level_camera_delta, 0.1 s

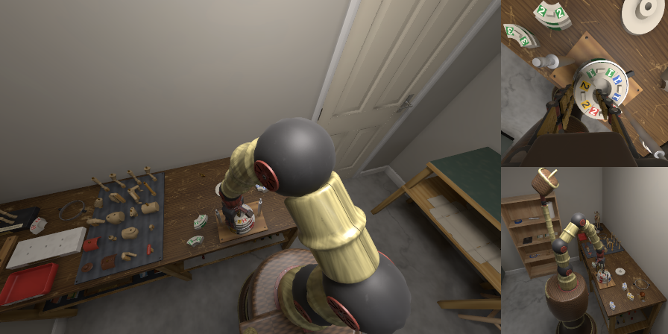R -70 829 325, -1 100 0, 49 0 87, 49. Base. Head -13 52. Camera 1766, 0 79 61, 100 0 0

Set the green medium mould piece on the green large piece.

R500494500 B500500500
